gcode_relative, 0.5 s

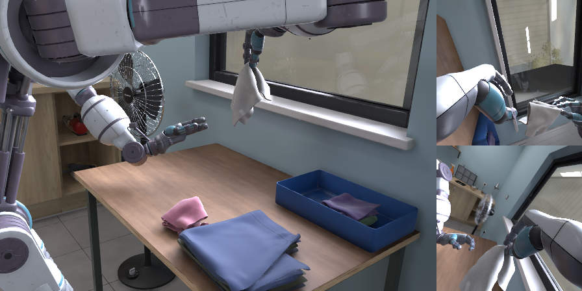R 664 27 465, 12 38 -92, 29 87 40, 0, tips 19 48 155, 31 68 156, 5 66 156. L 581 206 227, 38 -82 42, -91 -42 1, 37, tips 21 -29 153, 30 -87 155, 6 -87 154. Base. Camera -205 -988 619, 56 77 -31, 81 -59 2

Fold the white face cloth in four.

T2 G91 G1 X0.0 Y0.0 Z0.0 A0.0 B0.0 C0.0 S37.0
